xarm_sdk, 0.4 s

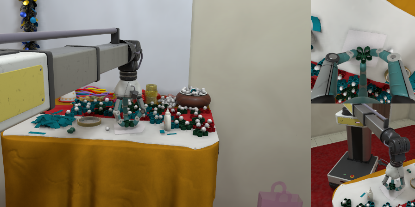R 731 535 798, 0 0 -100, -62 78 0, 35, tips 0 -24 146, 23 13 146, -22 13 146. Camera 112 -353 1142, 62 74 -25, 77 -64 2
arm.set_servo_cartesian([730.9, 534.5, 797.7, 179.9, 0.0, -141.4])
arm.set_gripper_position(209)
arm.move_thumb(0.0, -24.1, 146.3)
arm.move_index(23.3, 13.3, 145.9)
arm.move_middle(-22.0, 12.5, 146.2)

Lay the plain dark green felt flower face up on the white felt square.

arm.set_servo_cartesian([730.6, 534.5, 797.6, 179.9, 0.0, -141.4])
arm.set_gripper_position(222)
arm.move_thumb(0.0, -25.2, 146.4)
arm.move_index(24.4, 13.4, 145.9)
arm.move_middle(-23.2, 13.8, 146.2)
